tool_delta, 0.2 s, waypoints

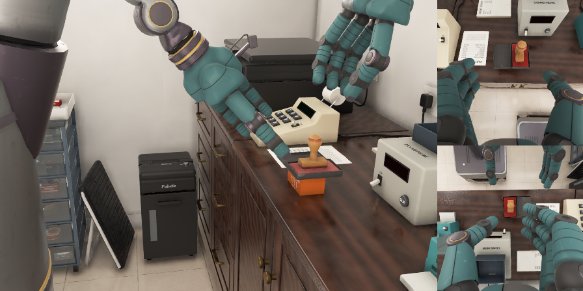R 271 218 984, -36 93 -6, -17 0 98, 65, tips 0 -48 232, 37 45 234, 0 45 234, -37 45 235. L 107 332 991, 66 74 14, 20 1 -98, 179, tips 0 105 232, 37 -102 235, 0 -102 234, -37 -102 235. Camera 480, 0 35 94, 100 -1 0

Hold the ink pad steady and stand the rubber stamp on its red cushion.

R499501500500500500501t500500500i500500500m500500500r500500500 L501500492499499500501t500500500i500500500m500499500r500500500
